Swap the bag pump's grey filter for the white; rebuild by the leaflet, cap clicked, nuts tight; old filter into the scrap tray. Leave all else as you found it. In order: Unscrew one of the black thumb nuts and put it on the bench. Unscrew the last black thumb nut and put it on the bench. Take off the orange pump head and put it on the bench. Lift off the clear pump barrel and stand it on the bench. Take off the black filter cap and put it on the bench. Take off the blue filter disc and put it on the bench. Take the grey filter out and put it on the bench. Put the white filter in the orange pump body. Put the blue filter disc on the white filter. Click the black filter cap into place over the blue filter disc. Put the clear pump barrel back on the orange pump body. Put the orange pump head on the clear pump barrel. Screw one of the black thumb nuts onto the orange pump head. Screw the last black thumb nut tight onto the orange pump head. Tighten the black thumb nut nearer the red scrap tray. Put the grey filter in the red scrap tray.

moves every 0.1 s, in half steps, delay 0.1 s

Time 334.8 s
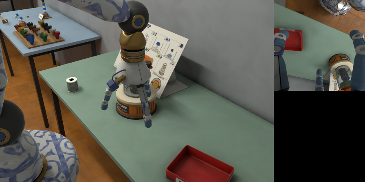C532 R500602396500600500454500589142t500418647i571541647m429541647e430509370

hold
B502505500
B508516500
B515530500
B519540500
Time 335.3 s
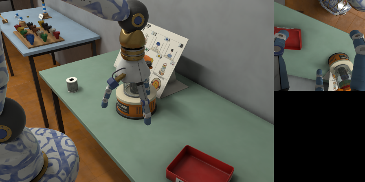C532 R500602403500600500454499589142t500418647i571541647m429541647e430509377

B520542500
B517535500
B511522500
hold
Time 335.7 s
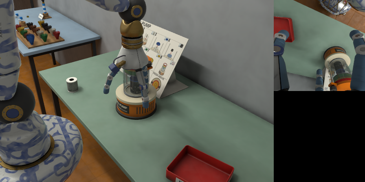C532 R499602420500600500454500589142t500418647i571541647m429541647e429509392

hold
hold
hold
hold
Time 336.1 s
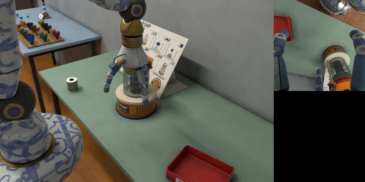C532 R499602420500600500454500589142t500418647i571541647m429541647e429509393

hold
hold
R504496509500510500500
R507490523500522500500t500503500i498499500m502499500
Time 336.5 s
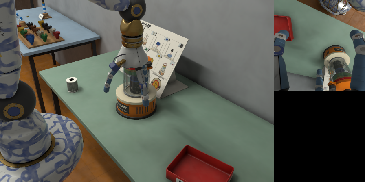C532 R499601420500600500456500590142t500418647i571541647m429541647e429509393

R515482546499542498500t500508500i493496500m507496500
R521474567499562498500t500512500i490494500m510494500
R528466586500580500500t500511500i491495500m509495500
R530462598502590499500t500508500i491495500m509495500
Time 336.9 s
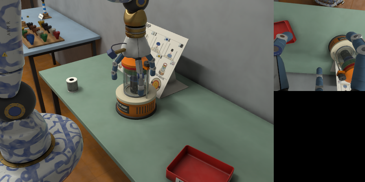C532 R503596433500600499497501600125t500430647i561535647m439535647e435510397

R532460601502594499500t500506500i491495500m509495500
R532460601502596499500t500505500i491495500m509495500
R531462599502594499500t500505500i491495500m509495500
R528468592502586499500t500506500i491495500m509495500
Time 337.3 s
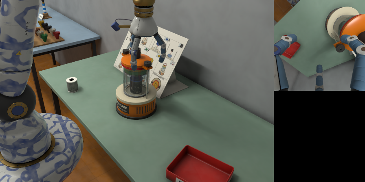C532 R509587455500600499561501579104t500437647i551530647m449530647e445514407

R524486574502570499500t500507500i491494500m509494500
R518506553502552499500t500508500i491494500m509494500
R509520531502530499500t500508500i490494500m510494500
R504522511501512497500t500508500i490494500m510494500
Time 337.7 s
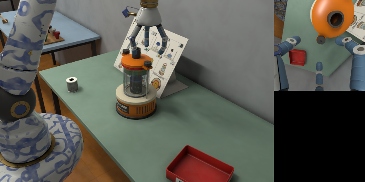C532 R513587467499600499587501549082t500446647i540523647m460523647e451518415

R501514502t500508500i489494500m511494500
R500506500502500499500t500509500i489494500m511494500
Rt500512500i489494500m511494500
Rt500512500i495497500m505497500
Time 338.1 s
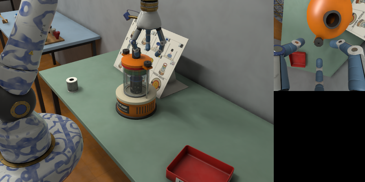C532 R513589467500600500588500548055t500457647i528516647m472516647e451518415

Rt500513499i495497499m505497499
Rt500510499i498499499m502499499
Rt500510497i484491494m516491494
Rt500501500i498499500m501499500
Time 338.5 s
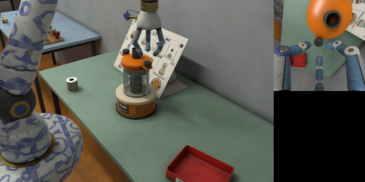C532 R513589467500600500588500548036t500471646i521512646m479512646e451518415

Rt500501500i498499500m502499500
Rt500514495i487493493m513492493
Rt500501501i504502501m497502501
R500508500t500499502
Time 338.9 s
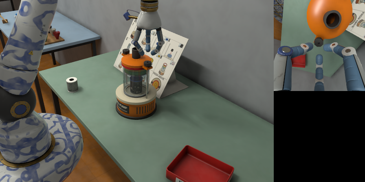C532 R513589467500600500588500548016t500480643i512507642m488507642e451518415

R499518498
R499534498t500498501
R497544499m498501501
R497540499
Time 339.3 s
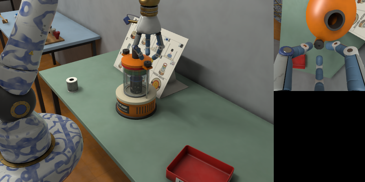C532 R513596467500600500588500548035t500474647i522513646m478513646e452519416

R499526498t500503500i498499500m502499500
R500514500t500505500i496498500m504497500
R500506500t500505500m504497500
Rt500505500i496498500m504498500
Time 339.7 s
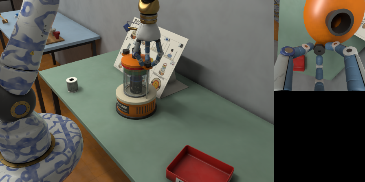C532 R513600467500600500588500548028t500478647i520511646m481511647e452519416

Rt500505500i496498500m505498500
Rt500500499i499499501m501500500
Rt500504498i495497498m506496497
R500500500500492500500t500509496i490494495m511493494
R500500500500452500500t500512495i486492492m514491492
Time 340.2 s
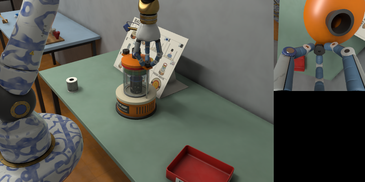C532 R513600467500600500586500550025t500480647i518510647m482510647e452519416

R500500500500408500500i487493493m514492493
R500498500500386500500
R500498500500380500500
R500498500498380501500i489493494
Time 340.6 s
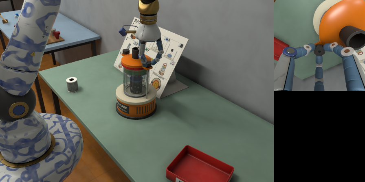C532 R513600467500600500529500596023t500480646i517510646m482509646e454519414

R500498500498380501500
R501500502500380500500
R500498500500380500500
R498498501500380500500
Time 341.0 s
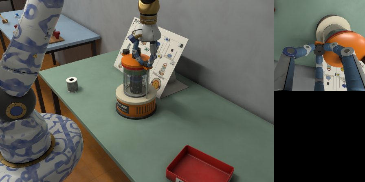C532 R513600467500600500445500584023t500480646i517509646m483509646e456519411

R499500503500380500500
R498498501500380500500
R498498501500380500500
R498500501500380500500
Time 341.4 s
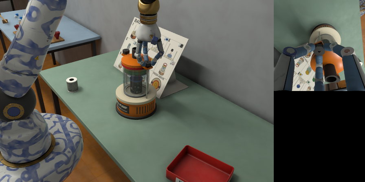C532 R513600467500600500401500511023t500480646i517509646m483509646e459520408

R498498501500388500500t500508497i491496496m510495495
R499496503500426500500t500503499i497499499m504498499
R499496503500472500500t500499500i501500500m499500500
R498496501500536500500t500499500i501500500m499500500
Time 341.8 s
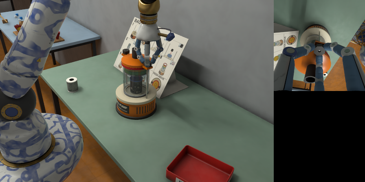C532 R513599467500600500409500458026t500479647i519510647m482510647e461520407

R498496501500590500500t500498500i501501500m498501500
R500498500500614500500t500498499i501502499m498501499
R500500500500618500500t500496499i502502499m496502499
R500500500500618500500i502501500
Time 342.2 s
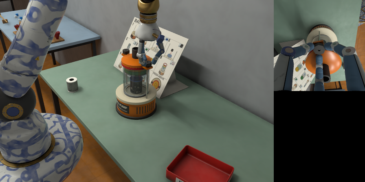C532 R513599467500600500404500530031t500476646i520511646m480511646e458520409

R500498500500618500500t500498500m497502500
R500498500500618500500i501501501m499501501
R499500498500618500500
R499500498500618500500i500501500
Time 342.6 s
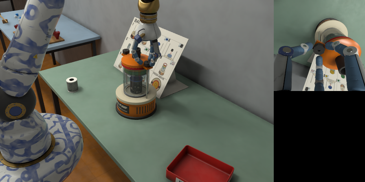C532 R513599467500600500460500592036t500474646i522512647m477513647e456519412

R500500500500618500500i500501500
R500500500502618499500
R502500499502618499500
R502498499500618500500
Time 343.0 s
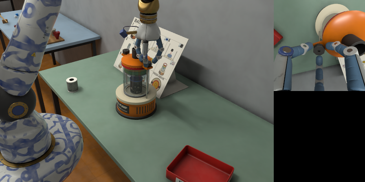C532 R513599467500600500544500590035t500474646i522512647m478513647e454519414

R500500500500618500500
R498500501500618500500
R499498498502618499500
R500500500502618499500
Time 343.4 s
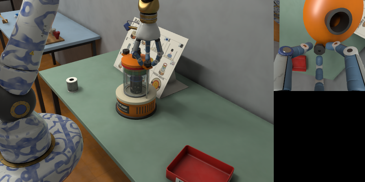C532 R513599467500600500597500525036t500474646i522513647m478513647e452519417

R500500500500616500500
R500500500500618500500
R502500499500618500500
R499498498502618499500
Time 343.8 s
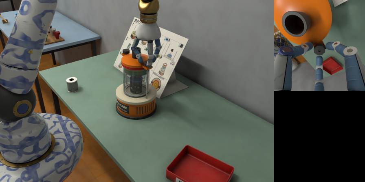C532 R513599467499600500582500443036t500474646i522513647m478513647e450519419

R500498500501616497500
R500498500499616498500
R500500500500618500500t500502500i498499500m503499500
R500502500502618499500t500504500i496497500m505497500
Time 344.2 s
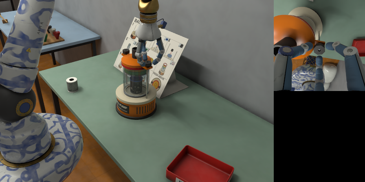C532 R513599467500600500510500401035t500474646i522513647m478513647e448519422

R499504498502610499500
R500504500500570500500t500504500i496497500m505497500
Rt500504500i495498500m505497500
Rt500501500i498500499m502499499
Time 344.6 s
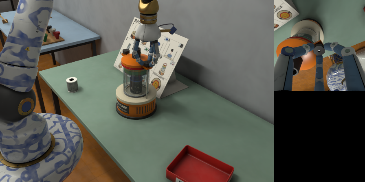C532 R513600467500600500459500409026t500479647i519510647m483511647e446520424

Rt500503498i493497496m507495496
R500502500500492500500t500508496i488494493m512492493
R500500500500454500500t500510496i486493493m514491492
R501498502500410500500
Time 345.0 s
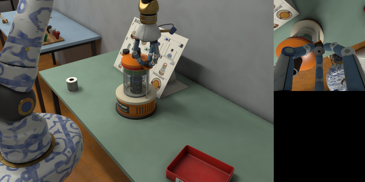C532 R513600467500600500471500404024t500479646i517510646m483509646e447520423

R501498502500388500500
R498500501500382500500
R498500501500382500500i488492494m514492493
R498498501498382501500
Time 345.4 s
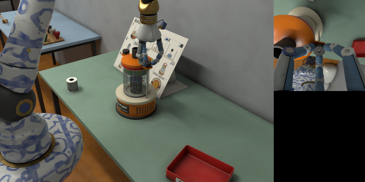C532 R513600467500600500552500415024t500480646i517510646m483510646e449519420

R500498500498384501500
R500500500500384500500
R500500500500382500500
R498500501498382501500
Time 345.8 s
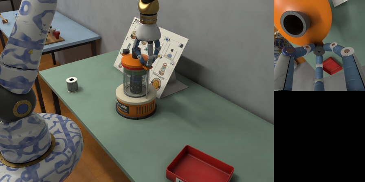C532 R513600467500600500599500483024t500480646i517509646m483510646e451519418

R498500501498382501500
R500500500501384502500
R500500500501384502500
R500500500498382501500
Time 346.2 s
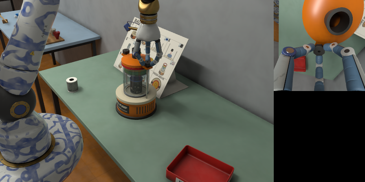C532 R513600467500600500578500563024t500480646i517509646m483509646e453519415

R500500500498382501500
R500500500500384500500
R500500500500384500500t500509496i488494494m515493492
R500500500500384500500
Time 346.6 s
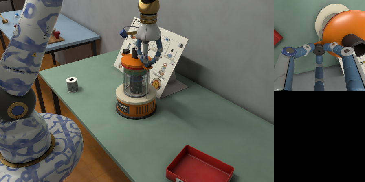C532 R513600467500600500503500600024t500480646i517509646m483509646e455519413

R500500500500382500500
R500500500500382500500
R500500500500382500500
R501500502500382500500
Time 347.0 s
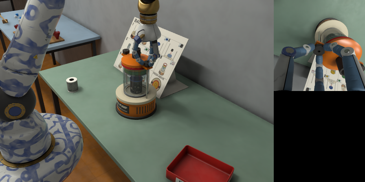C532 R513600467500600500426500568023t500480646i517509646m483509646e458519410

R501500502500384500500
R501500502500384500500e506502493
R501500502500382500500
R499500503500390500500t500507497i490495496m510494495
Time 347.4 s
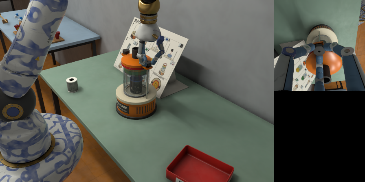C532 R513600467500600500401500489024t500480646i518509646m484510646e460520408

R499498503500426500500t500502499i496498499m503498499
R499496503500474500500t500499500i500501500m499500500
R499496503500538500500t500499500i501500500
R500498500500590500500t500498500i501501500m498501500
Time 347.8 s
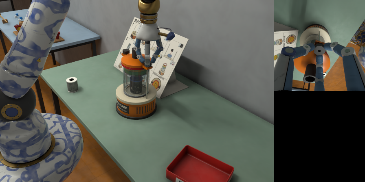C532 R513599467500600500405500468027t500478646i520510647m483511647e460520408

R500498500500614500500t500497500i500501499m498501500
R500498500500618500500t500497500i501502499m497501500
R500500500500618500500m497502500
R500500500500618500500
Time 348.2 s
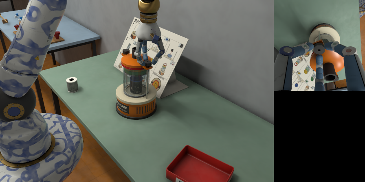C532 R513599467500600500413500549032t500475646i521511646m480512647e458520410

R500500500500618500500m498501500
R500500500500618500500i501501500
R500500500500618500500i501501501
R499498498500618500500t500499501
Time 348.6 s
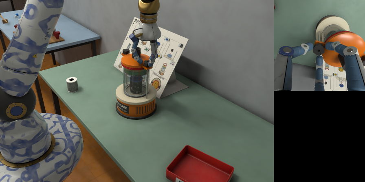C532 R513599467500600500481500598034t500475646i522512646m478513647e455519413

R499498498500618500500
R500500500500618500500
R502500499500618500500
R500500500500616500500
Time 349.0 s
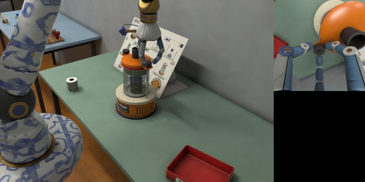C532 R513599467499600500562500578035t500474647i522512647m478513647e453519415

R500500500499618498500
R500500500499618498500
R500500500502618499500
R500498500502618499500
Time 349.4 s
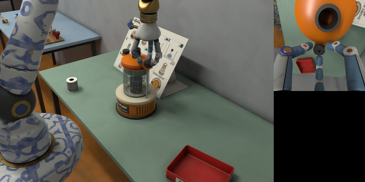C532 R513599467500600500600500504035t500474647i522513647m478513647e451519418

R500498500502616499500
R500500500500618500500
R499500498500618500500
R499498498499618498500
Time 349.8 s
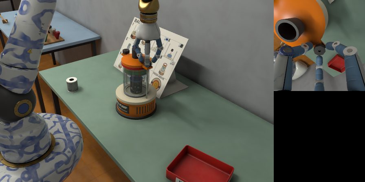C532 R513599467499600500568500427035t500474647i522513647m478513647e449519420

R500498500501616497500
R500500500502618499500t500504500i497498500m502499500
R500504500502618499500t500506500i495497500m504497500
R500504500500610500500t500506500
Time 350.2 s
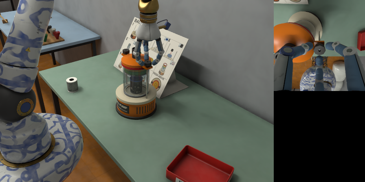C532 R513599467500600500489500401031t500477647i520511647m479512647e447519423

R500502500500568500500t500506500i495497500m504497500
R500502500500526500500t500501499i499500499m505498500
Rt500502499i497499499m502499499
Rt500506497i491497496m506496497
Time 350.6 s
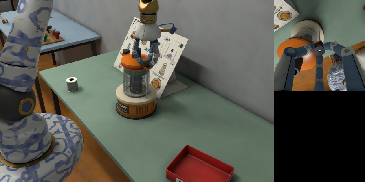C532 R513600467500600500459500409026t500479647i520509647m482510647e446520424

R500500500500492500500t500510496i487495495m509494495
R500500500500452500500
R500500500500410500500
R499500498498388501500i489494495m511495495
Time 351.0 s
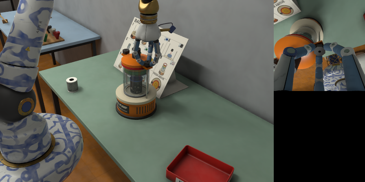C532 R513600467500600500491500400024t500481647i517510647m482509646e447520423

R499500498498382501500t500510496i488493494m513494494
R499500498500382500500t500511495i487492493m514494493
R499500498500384500500i486492493m515493493
R500500500498384501500
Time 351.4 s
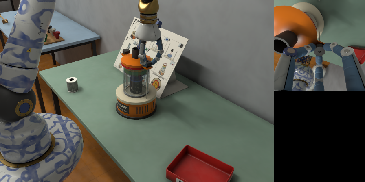C532 R513600467500600500569500428023t500481646i517509646m482509646e449519420

R500500500498382501500
R500500500500382500500
R500500500501382502500
R502500499499384503500
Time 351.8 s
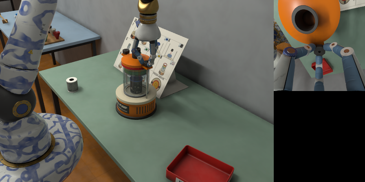C532 R513600467500600500600500505023t500481646i517509646m482509646e451519417

R502500499498384501500
R500500500500382500500
R500500500500382500500
R501500502500382500500
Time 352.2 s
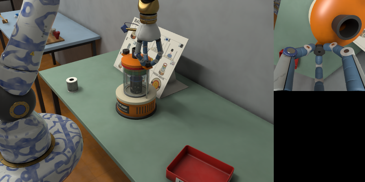C532 R513600467500600500562500578023t500481646i517509646m482509646e453519415

R501500502500384500500
R501500502498384501500i488492493m516494492
R501500502498382501500
R501500502500382500500
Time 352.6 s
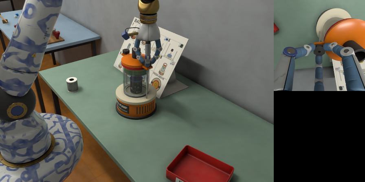C532 R513599467500600499482501598023t500481646i517508646m482509646e456519412

R501500502500382500500
R499500503500382500500
R499500503500384500500
R499500503500384500500m514494493
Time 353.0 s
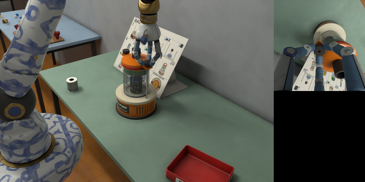C532 R513599467500600500414500551023t500481646i518508646m483509646e458520410

R499500503500382500500i486494493
R499500503500382500500
R499500503500390500500t500509496i489495495m510495495
R499498503500426500500t500503499i496498499m504498499
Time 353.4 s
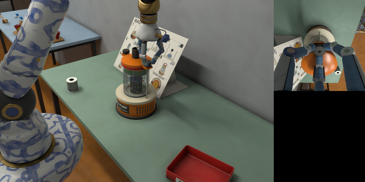C532 R513599467500600500405500470023t500481646i518509646m483510646e461520407

R498496501500474500500t500499500i500499500m499500500
R496496501500538500500t500498500i501500500m499500500
R498498501500590500500t500498500i501500500m499501500
R498498501500614500500t500498499i501502499m498501499
